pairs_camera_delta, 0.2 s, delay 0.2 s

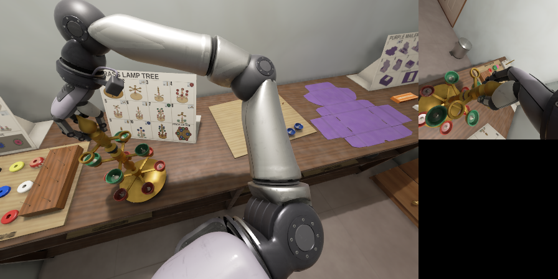R -265 -17 323, 0 59 81, -84 44 -32, 21, tips 10 23 104, 20 56 105, 6 56 105, -8 34 49. Base. Head -31 54. Camera 556, 0 -59 -81

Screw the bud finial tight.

position x=+0 y=+0 z=-1 rotation rx=+0.2 ry=+10.6 rz=+14.9 grip=-16 thumb thumb_x=+11 thumb_y=+40 thumb_z=-22 index index_x=-3 index_y=-20 index_z=-8 middle middle_x=-2 middle_y=-22 middle_z=-11 ring ring_x=+0 ring_y=+1 ring_z=-2
